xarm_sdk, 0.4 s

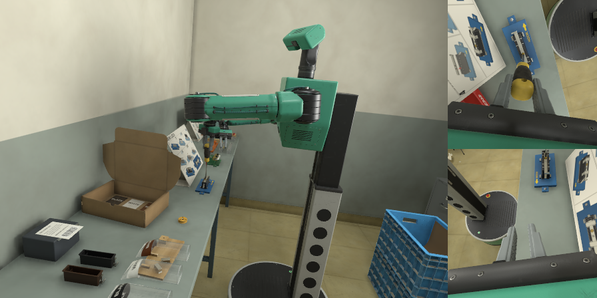R 443 -407 162, -15 73 -67, 98 20 -1, 19. L 487 -79 233, 1 -3 -100, -87 50 -2, 31. Base. Camera 243 1293 623, 11 -96 -27, -99 -14 9
right.set_servo_cartesian([442.9, -407.1, 162.1, -179.5, -48.2, 101.2])
right.set_gripper_position(146)
left.set_servo_cartesian([487.0, -79.3, 233.1, -178.7, -1.5, -119.8])
left.set_gripper_position(240)
base.move(0.0, 0.0, 0.0)

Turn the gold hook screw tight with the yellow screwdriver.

right.set_servo_cartesian([442.8, -407.1, 162.2, -179.5, -48.2, 101.2])
left.set_servo_cartesian([482.8, -80.0, 233.1, -179.0, -1.7, -65.1])
left.set_gripper_position(165)
